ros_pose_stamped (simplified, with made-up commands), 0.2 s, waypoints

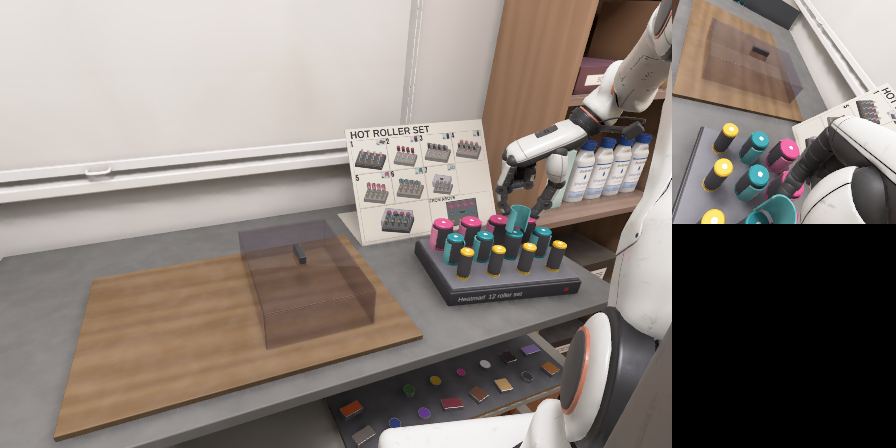R 601 -220 166, 0 -1 -100, 37 93 -1, 20, tips 21 38 176, 21 95 178, 9 64 89, -14 61 79, -31 59 72. Base. Camera -115 283 540, 87 -12 -47, -13 -99 2
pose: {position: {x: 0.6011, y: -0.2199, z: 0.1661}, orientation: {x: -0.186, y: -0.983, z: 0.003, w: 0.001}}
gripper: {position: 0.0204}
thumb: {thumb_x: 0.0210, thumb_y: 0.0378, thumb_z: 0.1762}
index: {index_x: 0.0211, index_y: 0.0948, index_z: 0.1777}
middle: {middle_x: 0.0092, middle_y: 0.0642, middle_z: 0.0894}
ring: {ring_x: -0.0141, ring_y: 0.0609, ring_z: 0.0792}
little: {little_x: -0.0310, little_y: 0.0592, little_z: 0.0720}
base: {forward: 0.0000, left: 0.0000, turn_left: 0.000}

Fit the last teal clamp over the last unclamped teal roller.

pose: {position: {x: 0.6006, y: -0.2194, z: 0.1561}, orientation: {x: -0.186, y: -0.983, z: 0.004, w: -0.001}}
gripper: {position: 0.0053}
thumb: {thumb_x: 0.0225, thumb_y: 0.0493, thumb_z: 0.1737}
index: {index_x: 0.0228, index_y: 0.0833, index_z: 0.1751}
middle: {middle_x: 0.0092, middle_y: 0.0643, middle_z: 0.0894}
ring: {ring_x: -0.0143, ring_y: 0.0613, ring_z: 0.0789}
little: {little_x: -0.0304, little_y: 0.0591, little_z: 0.0720}
